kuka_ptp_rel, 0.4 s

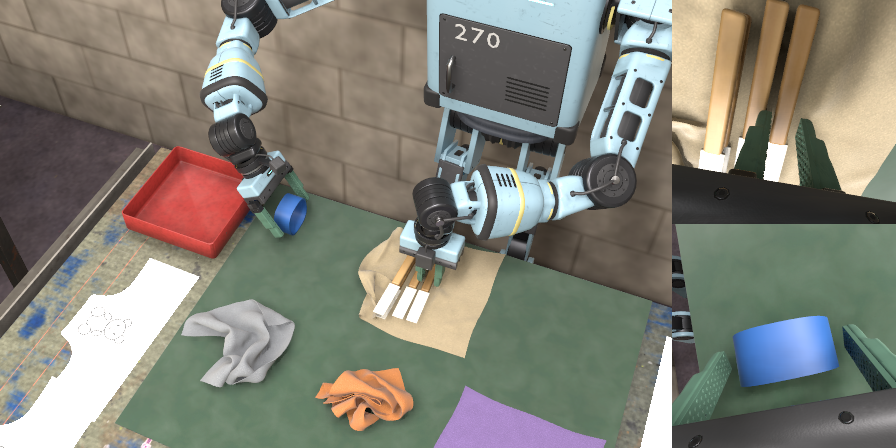R joints 62 59 -70 88 104 -64 -73, 448 -301 892, 0 54 -84, 100 -1 -1, 100. L joints 63 6 -65 74 50 -97 -121, 471 17 880, -1 1 -100, -3 100 1, 23. Torso joints 513. Base. Camera 1405 322 2158, -58 -31 -75, -44 90 -3

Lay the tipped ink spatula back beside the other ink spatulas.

R: PTP_REL {A1 2.33, A2 3.05, A3 2.18, A4 1.99, A5 1.78, A6 -4.26, A7 0.72}
L: PTP_REL {A1 0.00, A2 -0.03, A3 0.00, A4 -0.12, A5 0.01, A6 0.05, A7 -0.07}
